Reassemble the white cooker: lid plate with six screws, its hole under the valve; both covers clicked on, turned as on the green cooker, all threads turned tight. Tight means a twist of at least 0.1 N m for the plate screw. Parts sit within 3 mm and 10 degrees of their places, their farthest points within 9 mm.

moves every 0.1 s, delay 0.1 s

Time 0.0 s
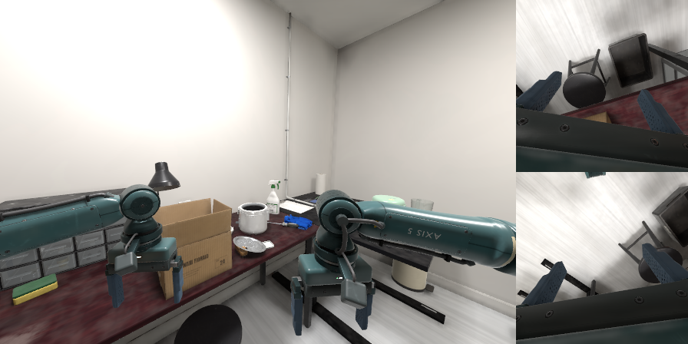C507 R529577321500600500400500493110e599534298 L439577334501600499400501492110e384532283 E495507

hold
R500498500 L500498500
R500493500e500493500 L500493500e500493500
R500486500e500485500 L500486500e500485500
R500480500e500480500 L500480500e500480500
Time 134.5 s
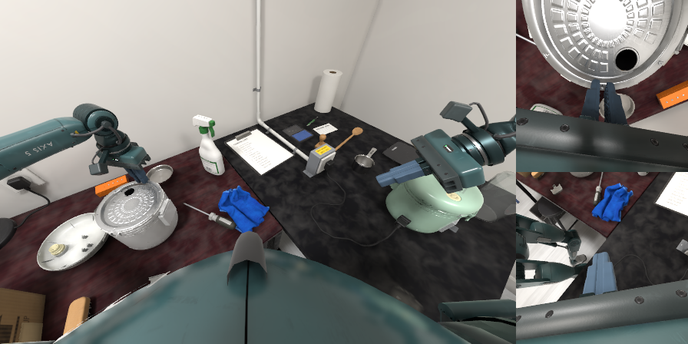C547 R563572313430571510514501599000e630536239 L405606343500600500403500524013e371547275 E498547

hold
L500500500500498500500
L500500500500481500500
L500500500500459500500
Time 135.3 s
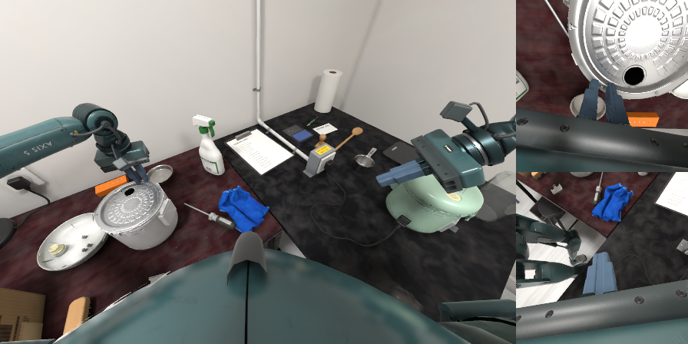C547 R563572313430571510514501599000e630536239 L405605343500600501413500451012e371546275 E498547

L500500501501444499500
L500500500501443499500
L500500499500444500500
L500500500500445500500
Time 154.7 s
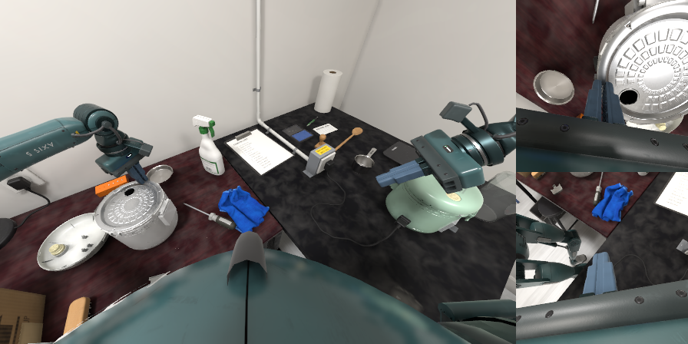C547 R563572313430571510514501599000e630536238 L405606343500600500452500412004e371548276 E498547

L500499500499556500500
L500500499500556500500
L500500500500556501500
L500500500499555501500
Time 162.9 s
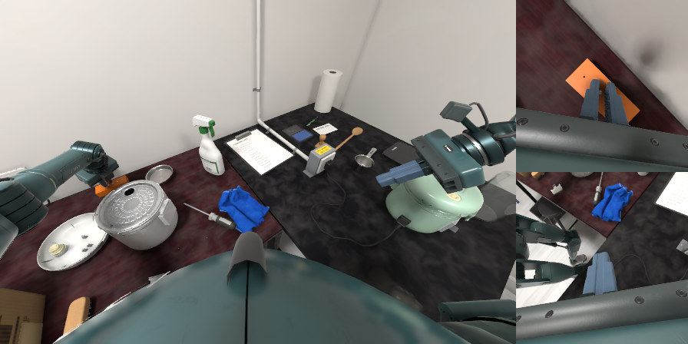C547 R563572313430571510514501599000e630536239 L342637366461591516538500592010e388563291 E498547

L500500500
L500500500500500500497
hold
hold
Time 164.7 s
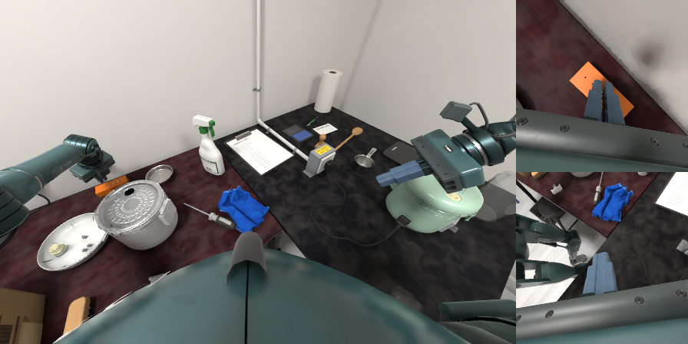C547 R563572313430571510514501599000e630536239 L342630366461591516538500592004e384560288 E498547

L526473490
L534469486
L537467485
L538467485
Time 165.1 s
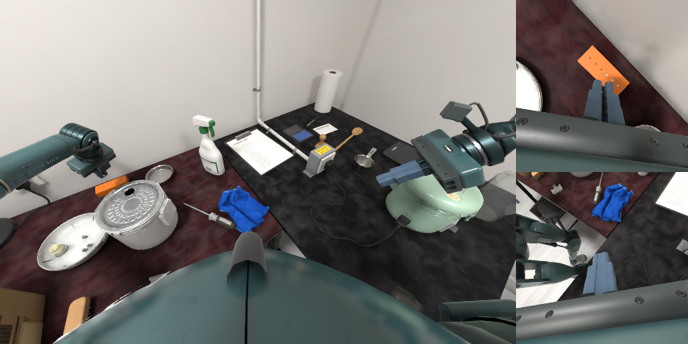C547 R563572313430571510514501599000e630536239 L354618361461590516539500592004e376555280 E498547

L538467485
L538468485
L540469484500499499500
L543476483
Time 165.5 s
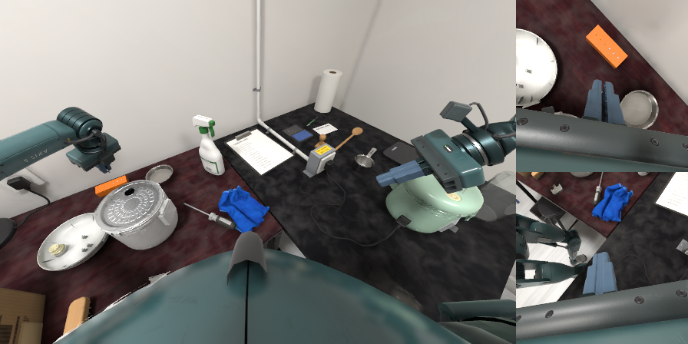C547 R563572313430571510514501599000e630536239 L371603354461590516539500592004e371550274 E498547

L546484482500500500500
L548491482
L549497482
L550500481e506501511
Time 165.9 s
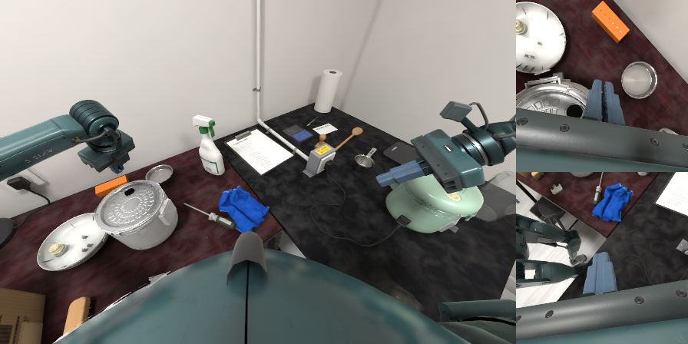C547 R563572313430571510514501599000e630536239 L390597346460590517539500592004e370548274 E498547

L550501480500500499500e509503514
L549500481e511506516
L550501481e514505520
L550500481e516496524
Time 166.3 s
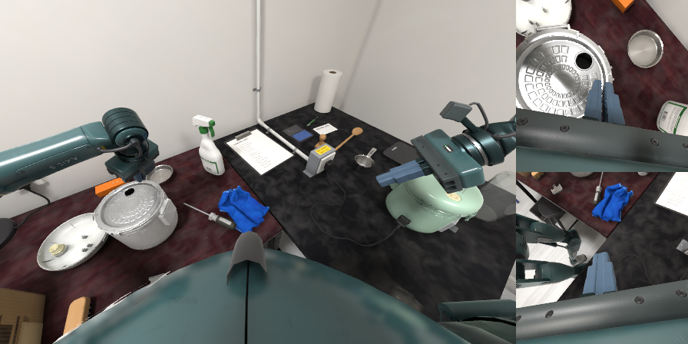C547 R563572313430571510514501599000e630536239 L412597337461590517539500592004e374550279 E498547

L548499481e519488527
L534499486e513490519
L514500494e506496508
L502501499e500497501
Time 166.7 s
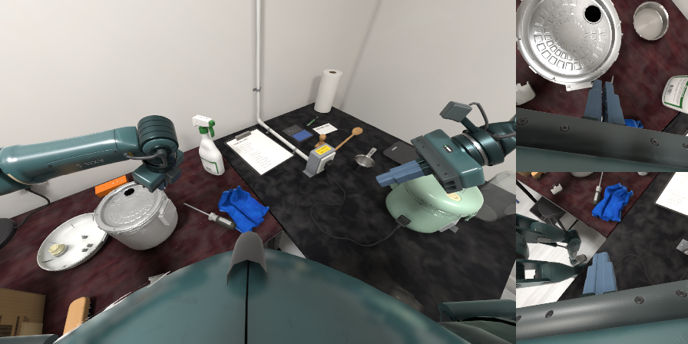C547 R563572313430571510514501599000e630536239 L428597330460590516539500592004e381547289 E498547

Le500499500
hold
hold
L491503503e496495496
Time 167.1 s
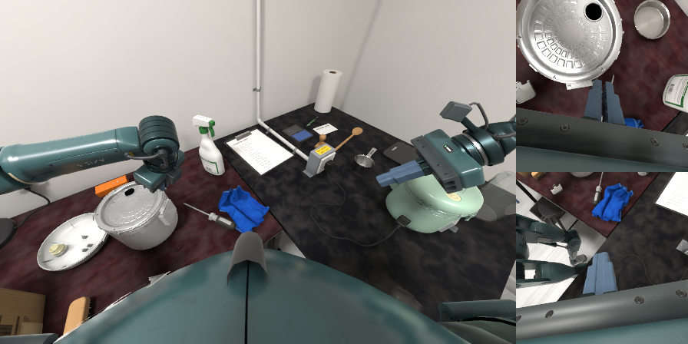C547 R563572313430571510514501599000e630536239 L428597330461591516539500592004e382547290 E498547

L483507506e492491492
L480509507e489492489
L482509506e490497489
L489508504501500500500e495503493
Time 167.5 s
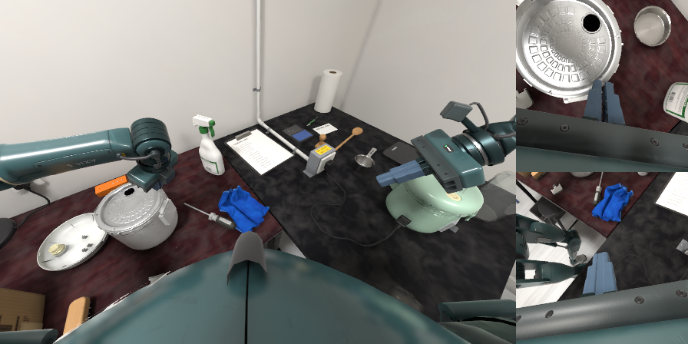C547 R563572313430571510514501599000e630536239 L422600332461591516538500592004e379544287 E498547

L496507502
L499505501
hold
hold
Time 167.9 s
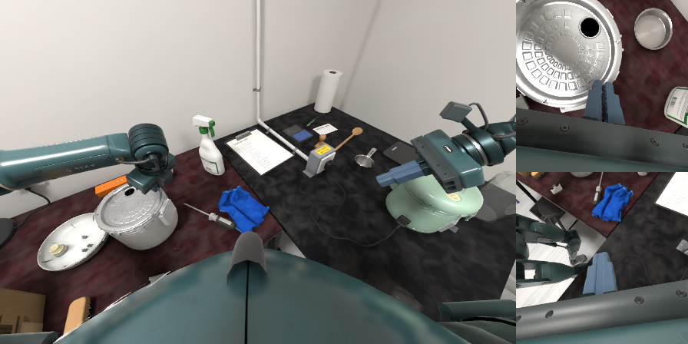C547 R563572313430571510514501599000e630536239 L420603333461590517538499592004e377545285 E498547

hold
L500501500
L500503499499500500500
L500504499
L500505500500500500507
L500500500500500500490
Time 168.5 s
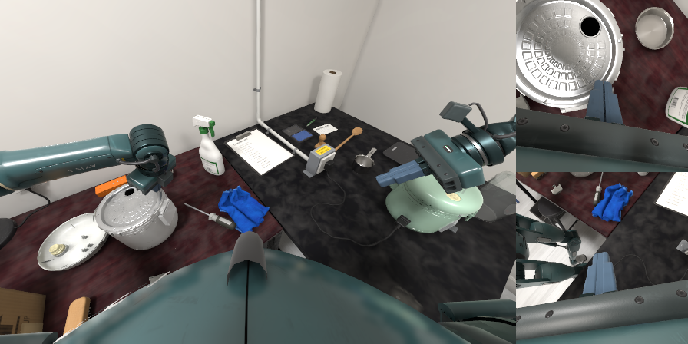C547 R563572313430571510514501599000e630536239 L420603333461591516538500592000e378546285 E498547

hold
hold
hold
hold
L500500500500500500512
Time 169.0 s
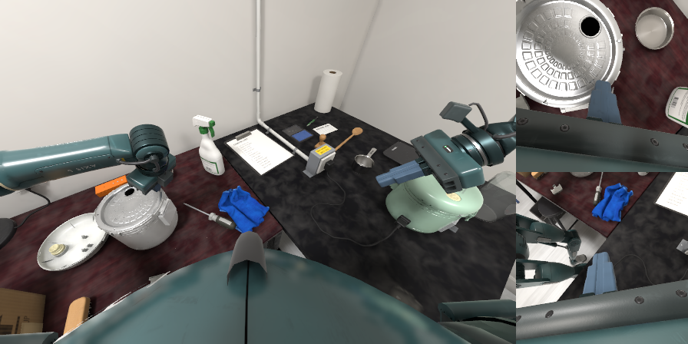C547 R563572313430571510514501599000e630536239 L420603333461591516538500592000e378546285 E498547

hold
hold
hold
hold
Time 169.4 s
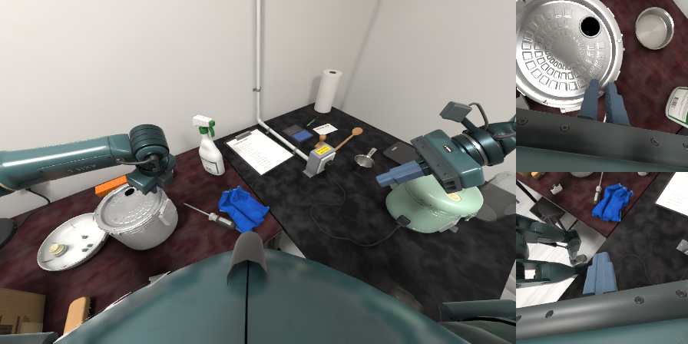C547 R563572313430571510514501599000e630536239 L420603333461591516538500592012e378546285 E498547

L500500500499500498500
L500500500498500494500
L501501499496500490500
L502502499494500487500
L502502499494500485500
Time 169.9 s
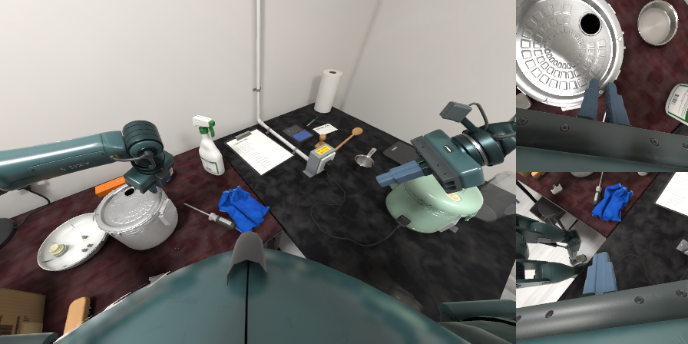C547 R563572313430571510514501599000e630536239 L420603333468594513538500592012e376546283 E498547

L502502499494500485500
L502502499494500485500
L503502499494499485500
L501502499497487489500
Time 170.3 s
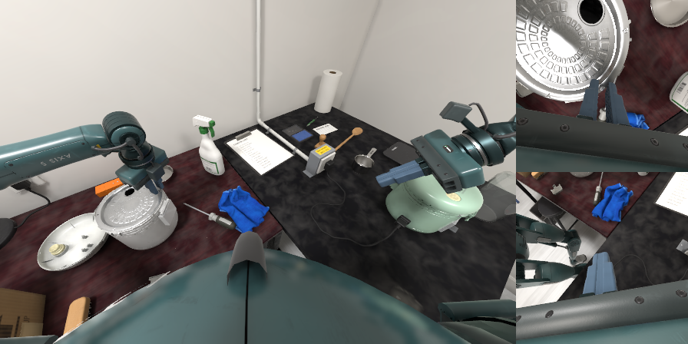C547 R563572313430571510514501599000e630536239 L421604332490599504538500592012e373546278 E498547

L500501500499471495500
L500501500500462499500
L501501500500458500500
L500502500501458500500e500499500
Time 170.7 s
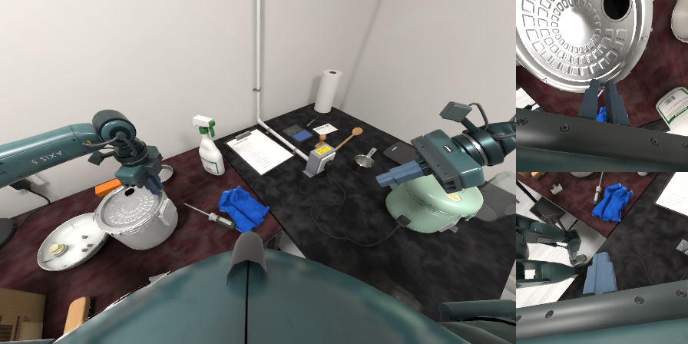C547 R563572313430571510514501599000e630536239 L421605332500600500503500600012e372547276 E498547

L500502500501459500500
L500501500500471500500
L500500500500488500500
hold
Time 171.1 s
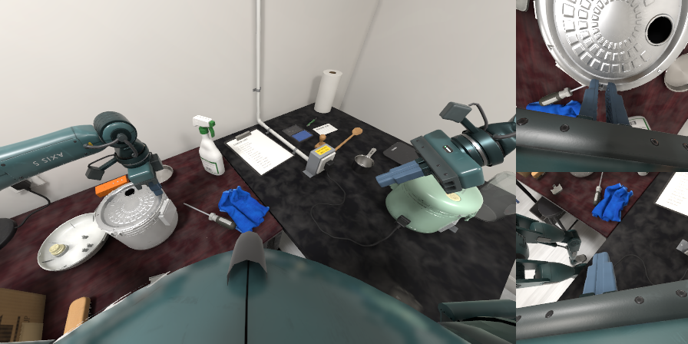C547 R563573313430571510514501599000e630536239 L422605332500600500450500586012e372547276 E498547

hold
hold
L501501500500499500500
L502502500
L502502500500499500500
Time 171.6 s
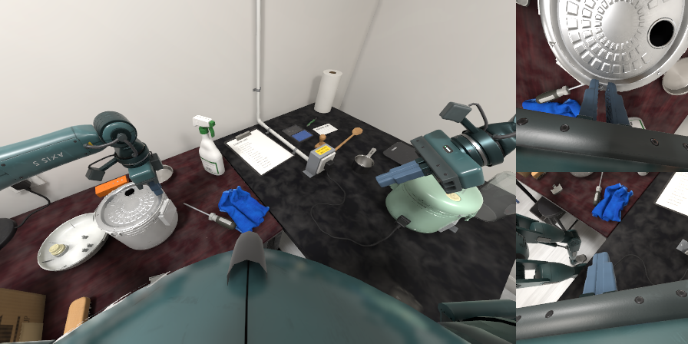C547 R563573313430571510514501599000e630536239 L422605332500600500447500585012e372547276 E498547

L501502501
L500502500
L500500500
hold
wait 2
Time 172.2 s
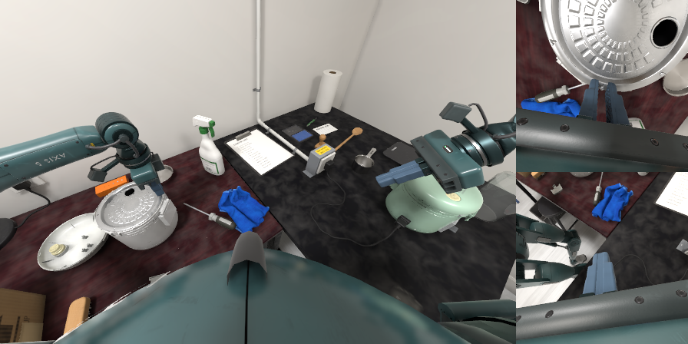C547 R563573313430571510514501599000e630536239 L422606332500600500447500584012e372547277 E498547

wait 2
L499500500500500500488
L499500500500504500500
L499500500500523500500
L499500500499544500500
L499500500499554500500
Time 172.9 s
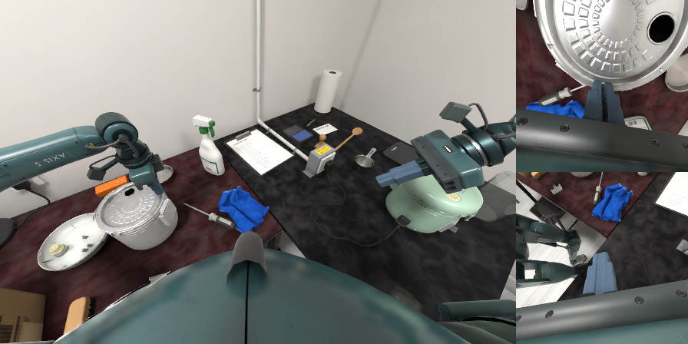C547 R563573313430571510514501599000e630536239 L422606332500600500459500591004e372547276 E498547

L499500500500555500500
L499500500500556500500
L499500500500556501500
L499500500500556501500e500495501
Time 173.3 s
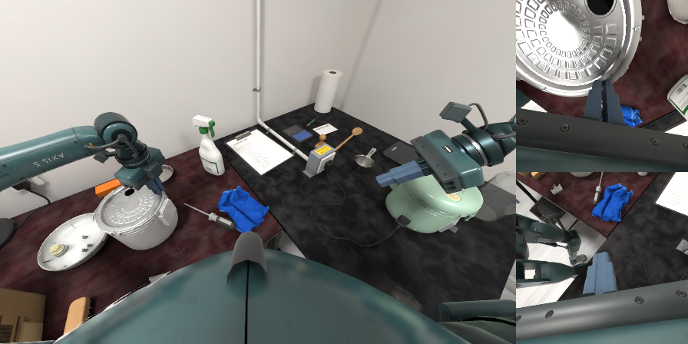C547 R563573313430571510514501599000e630536239 L422606332501600500539500592004e372547276 E498547

L499500500500556500500
L499499500499556500500
L499499500500556501500
L500500500500556501500
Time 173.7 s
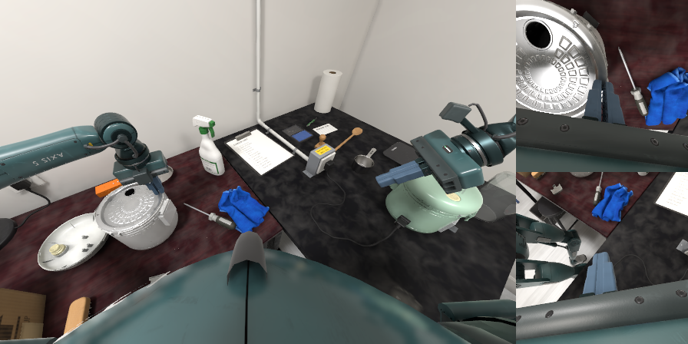C547 R563573313430571510514501599000e630536239 L422606332501600500594499533004e372546276 E498547

L500499500500557500500
L499499500500556500500
L500499500500556501500
L499499501500556501500e499495500
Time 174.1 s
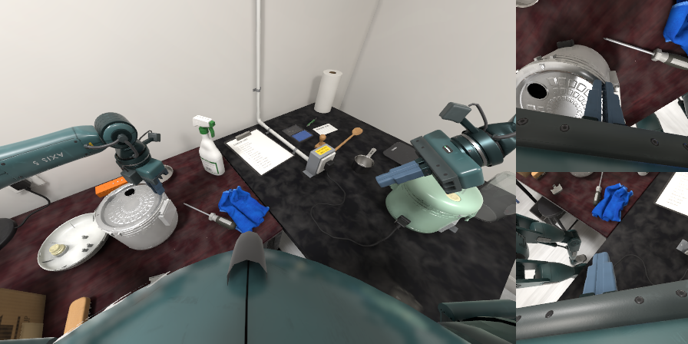C547 R563573313430571510514501599000e630536238 L422606332501600500588499452004e372546276 E498547

L500499501500556500500
L500499500500556500500
L500499500500557501500
L500499500500557501500
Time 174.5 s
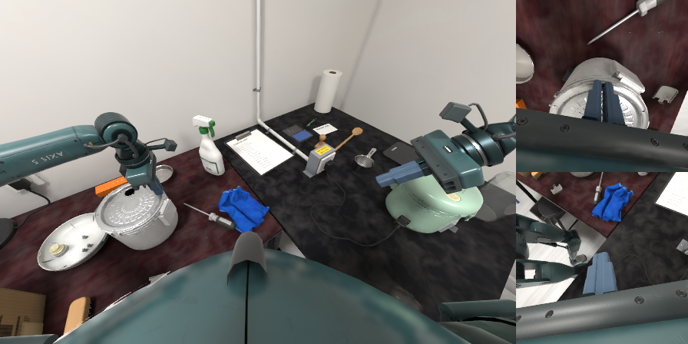C547 R563573313430571510514501599000e630536238 L422606332501600500524499403004e372545276 E498547

L499499500500556500500
L499499500500556500500
L500499500500557501500e500496501
L500500500500556501500
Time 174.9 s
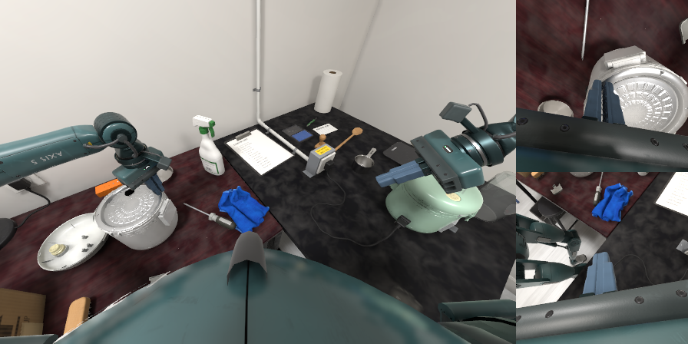C547 R563573313430571510514501599000e630536238 L422606332501600500443500418004e372545276 E498547

L500500500500556501500
L500499500500556500500
L500499500499556500500
L499499500499556501500
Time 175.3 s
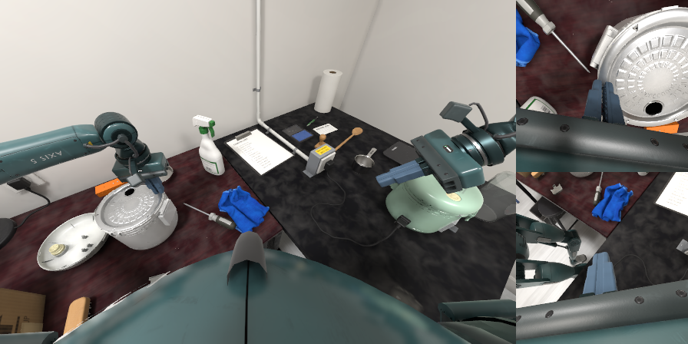C547 R563572313430571510514501599000e630536238 L422606332500600500401501488004e372544277 E498547

L499500500500552501510e501496502
L500500500500532500508
L500500499500511500500
L500500500500502500500
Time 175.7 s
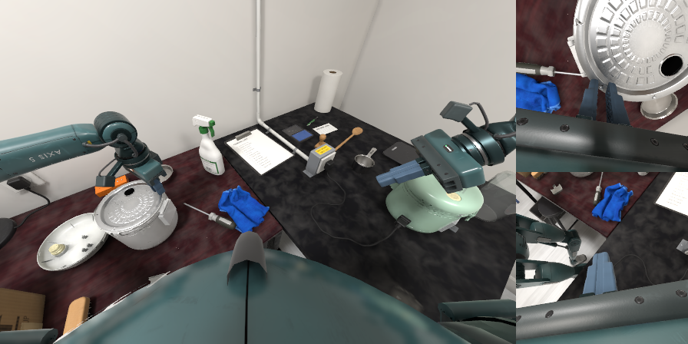C547 R563572313430571510514501599000e630536239 L422605332500600500416500554012e372543277 E498547

L500500500500496500500
L500500500500477500500
L500500500500456500500
L500500500500446500500
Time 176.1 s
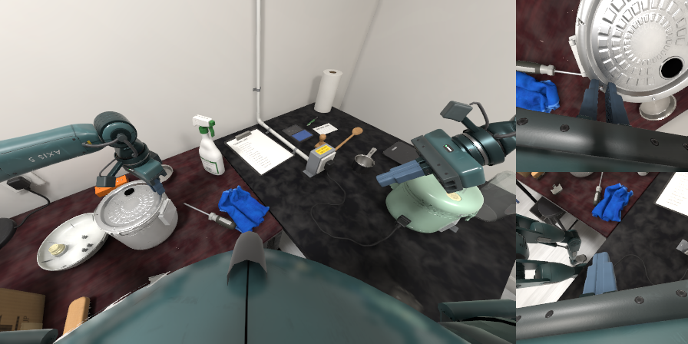C547 R563572313430571510514501599000e630536239 L422605332500600500409500542012e372543277 E498547

L500500500500445500500
L500500500501444500500
L500500500501444500500e500499500
L500500500500445499500
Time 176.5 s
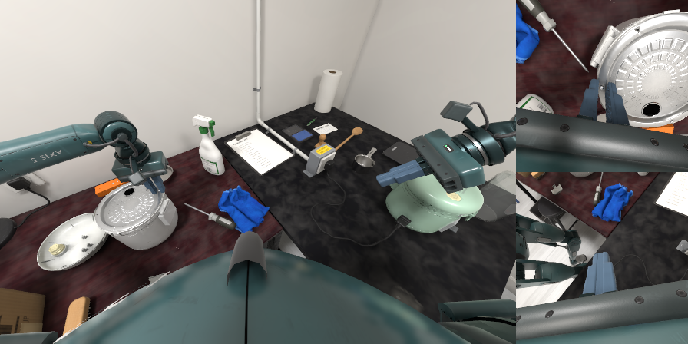C547 R563572313430571510514501599000e630536239 L422605332500600500407500463012e372544277 E498547

L500500500500443499500
L500500500501443500500
L500500500501445500500
L500500500500444500500e500500500
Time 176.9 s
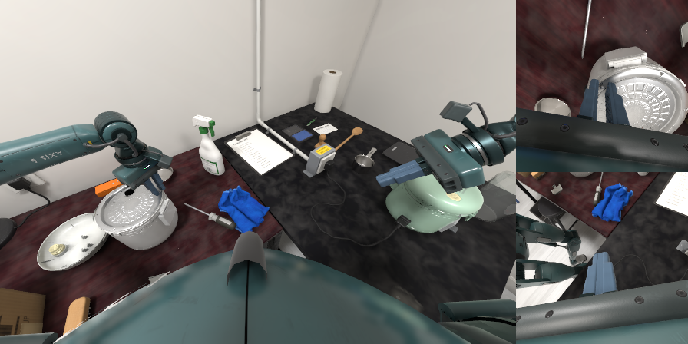C547 R563572313430571510514501599000e630536239 L422605332500600500465500406012e372544277 E498547

L500500500500445500500
L500500500501444500500
L500500500501444500500
L500500500500444500500e499499499
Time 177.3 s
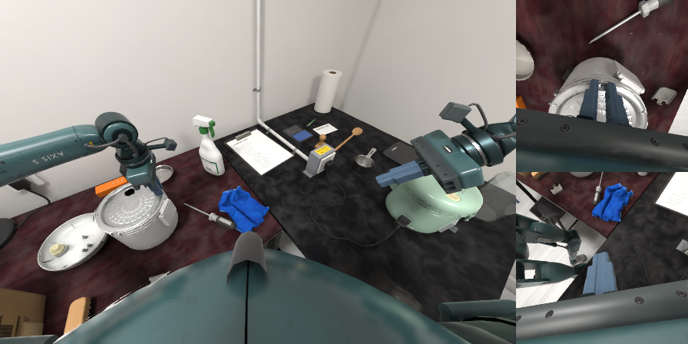C547 R563573313430571510514501599000e630536239 L422606332500600500546500411012e372545277 E498547

L500500500500444500500
L500500500501444500500
L500500500501444500500
L500500500500445500500
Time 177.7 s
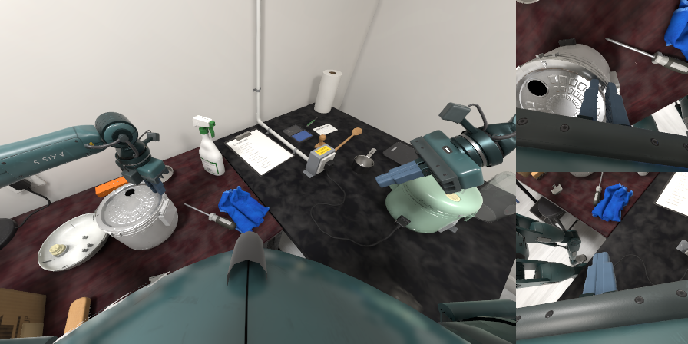C547 R563573313430571510514501599000e630536239 L422606332500600500597500476012e372546277 E498547

L500500500500444499500e500500500
L500500500501444500500
L500500500501444500500
L501500500500444500500
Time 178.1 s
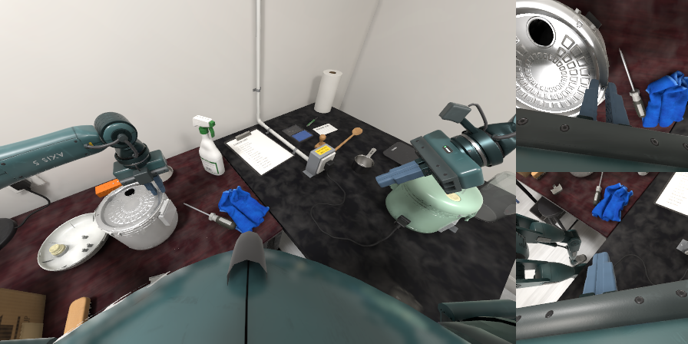C547 R563573313430571510514501599000e630536239 L422606332500600500583500556012e372546276 E498547

L500501500500444500500
L500500500501444500500e500499500
L500500500501444500500
L500500500500445500500
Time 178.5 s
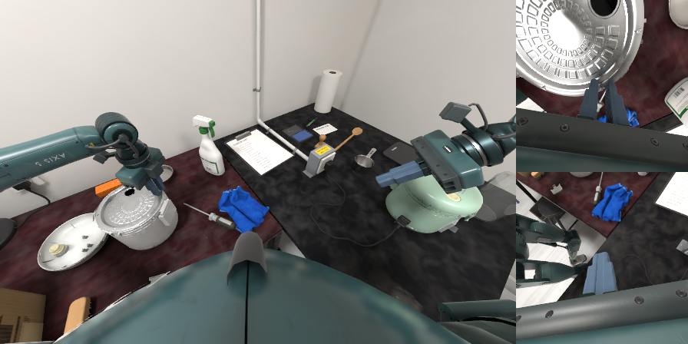C547 R563573313430571510514501599000e630536238 L422606332500600500514500599012e372547276 E498547

L500500500500448499500
L500500500500468500500
L500500500500488500500
hold
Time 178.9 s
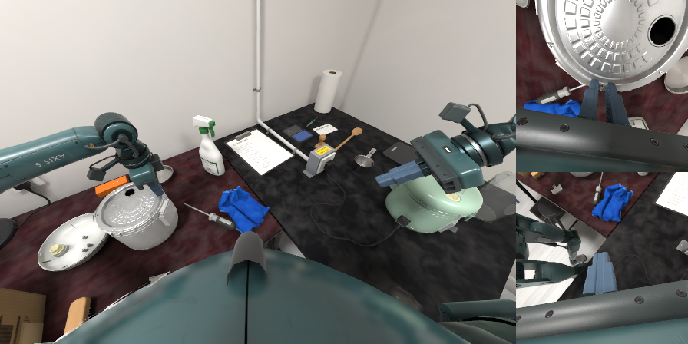C547 R563573313430571510514501599000e630536239 L422606332500600500448500585012e372548276 E498547

hold
L500500500500501500488
L500500499
hold
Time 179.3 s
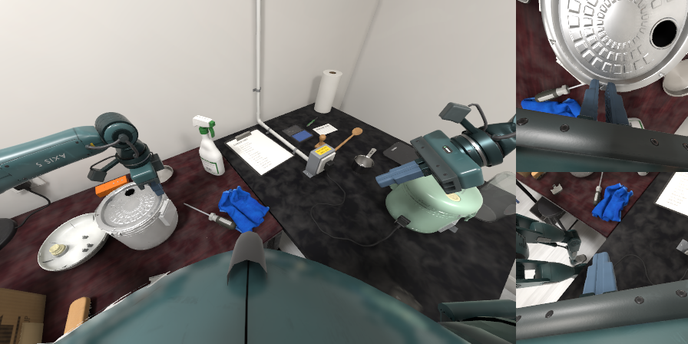C547 R563573313430571510514501599000e630536239 L422606332500600500446500584007e372548276 E498547

hold
L500500499500504500500
L500500499500523500500
L500500499500544500500
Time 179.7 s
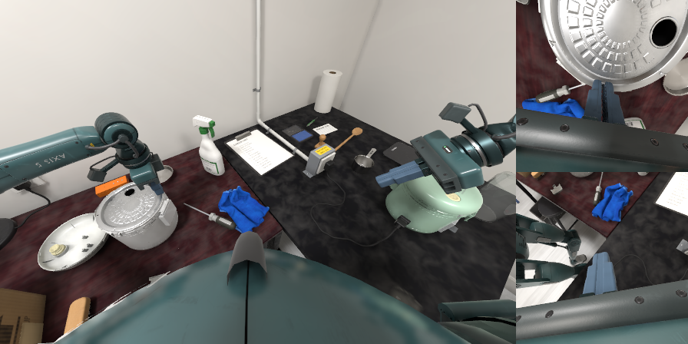C547 R563573313430571510514501599000e630536238 L422606332500600500448500586004e372548276 E498547

L500500499499553500500e499495500
L500500499499556501500
L500500500500557501500
L500500500500556500500
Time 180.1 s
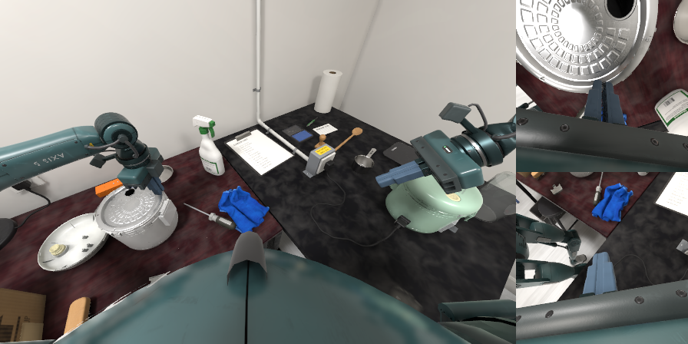C547 R563573313430571510514501599000e630536238 L422606332500600500518500598004e372547276 E498547

L500500499499556500500
L500500499499556500500
L500499499499556501500
L499499500500556501500
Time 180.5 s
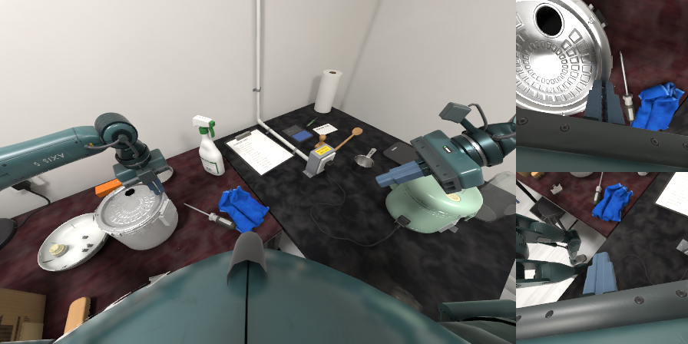C547 R563573313430571510514501599000e630536238 L422606332501600500585500552004e372547276 E498547

L499500500500556500500e500495501
L499500500499556500500
L499499500499556500500
L499499500500556500500
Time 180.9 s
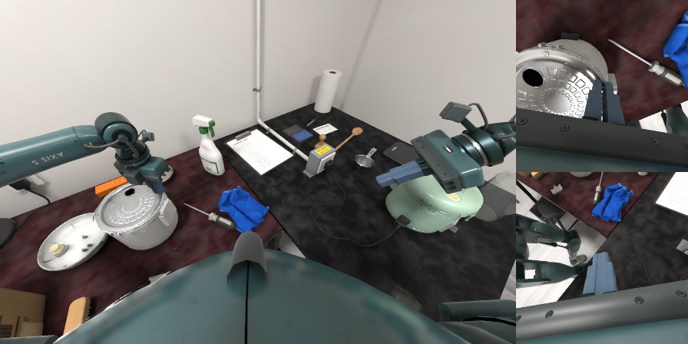C547 R563572313430571510514501599000e630536239 L422606332500600500596499471004e372545277 E498547

L499499500500556500500
L499500500500557501500
L499500500500556501500
L499499500500556501500e501496502
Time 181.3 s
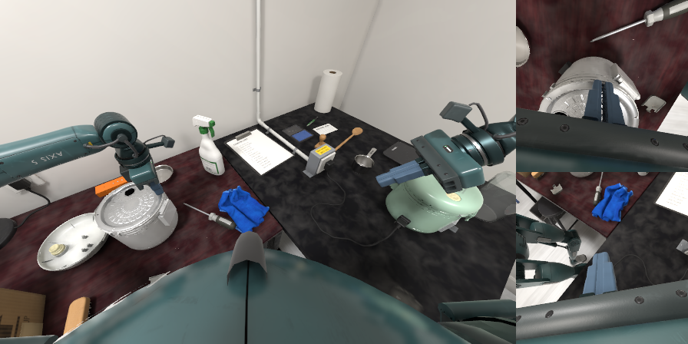C547 R563572313430571510514501599000e630536239 L422606332501600500542499409004e372545276 E498547

L498499501500556501500
L498499501500556501500
L499500501500556501500
L499500501500557501500
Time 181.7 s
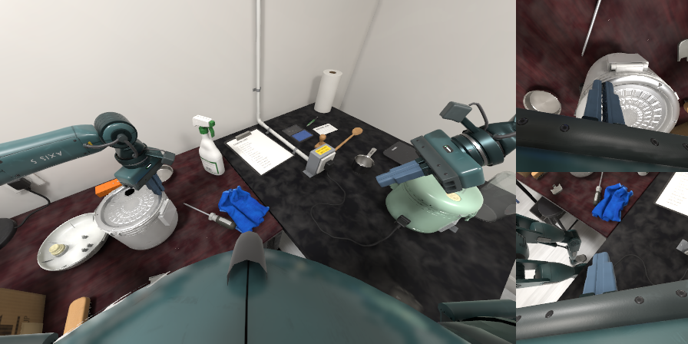C547 R563572313430571510514501599000e630536239 L422606332501600500462500408004e371544277 E498547

L499499501500557501500
L498499501500556501500
L499499501500556500500e500494501
L499499501500556500500
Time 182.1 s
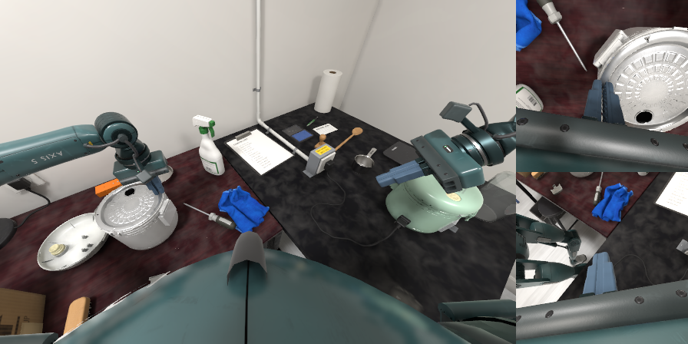C547 R563572313430571510514501599000e630536239 L422606332501600499406500467004e372544277 E498547

L499499501500556501500
L499499501500553501510
L499499501500533501508
L500500500500512500500
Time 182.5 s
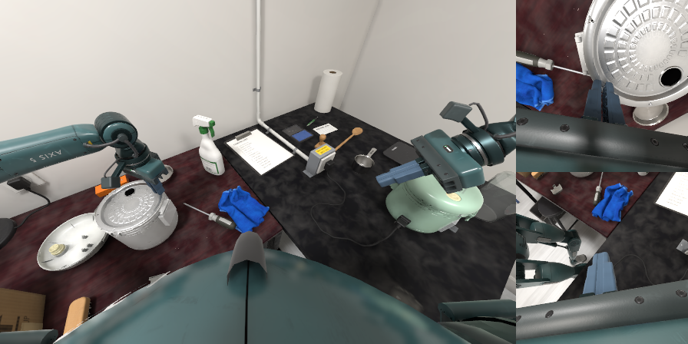C547 R563572313430571510514501599000e630536239 L422606332500600500411501546008e372543277 E498547

hold
L500500500500496500500
L500500500500477500500
L500500500501456500500
